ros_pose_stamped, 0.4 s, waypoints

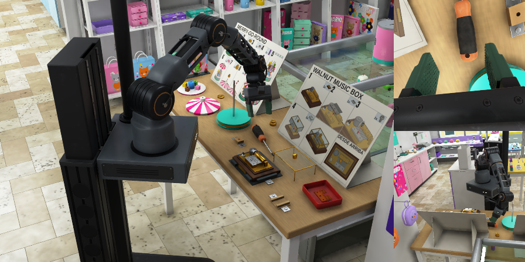R 399 375 91, 15 -37 -91, -92 -38 0, 65. Base. Camera 400 -1330 1027, -13 85 -51, 99 13 -3
pose: {position: {x: 0.3992, y: 0.3752, z: 0.0911}, orientation: {x: 0.813, y: -0.544, z: 0.170, w: 0.116}}
gripper: {position: 0.0647}
base: {forward: 0.0000, left: 0.0000, turn_left: 0.000}

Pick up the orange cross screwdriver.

pose: {position: {x: 0.3990, y: 0.3717, z: 0.0859}, orientation: {x: 0.813, y: -0.545, z: 0.170, w: 0.115}}
base: {forward: 0.0002, left: 0.0000, turn_left: 0.000}
